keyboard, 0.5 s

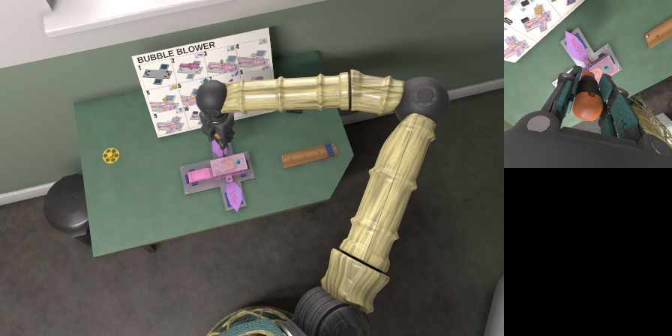R -96 1196 541, 1 100 0, 80 0 -60, 30. Base. Camera 2141, 0 94 35, 100 0 0

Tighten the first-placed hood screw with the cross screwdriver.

> d4 w2 q54 x10
